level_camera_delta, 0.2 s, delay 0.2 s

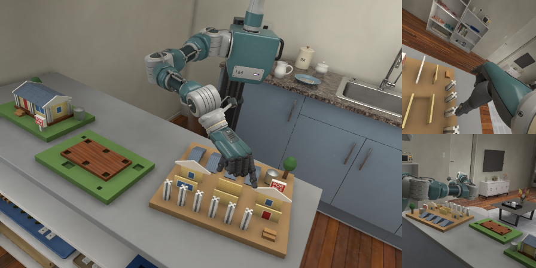R 173 492 600, 17 98 -14, 70 -22 -68, 72, tips 15 -12 123, 15 106 124, 6 43 74, -10 40 66, -21 39 60. Base. Camera 1538, 8 53 85, 99 -15 0

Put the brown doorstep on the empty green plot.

R576480472484474526499t500500500i500500500m500500500r500500500l500500501 B500500500
